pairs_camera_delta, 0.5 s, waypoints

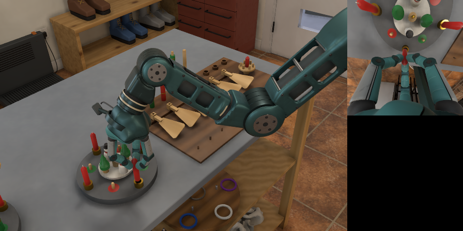R -90 108 845, 5 79 61, 90 -30 31, 8, tips 0 -13 152, 10 6 152, -10 6 152. Base. Camera 690, -5 -80 -60

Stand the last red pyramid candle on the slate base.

position x=+1 y=+1 z=+2 rotation rx=-0.1 ry=+0.0 rz=+0.2 grip=+3 thumb thumb_x=+0 thumb_y=+20 thumb_z=-12 index index_x=-25 index_y=-14 index_z=-19 middle middle_x=+25 middle_y=-14 middle_z=-18 | base forward=+0 left=+0 turn_left=+0.0
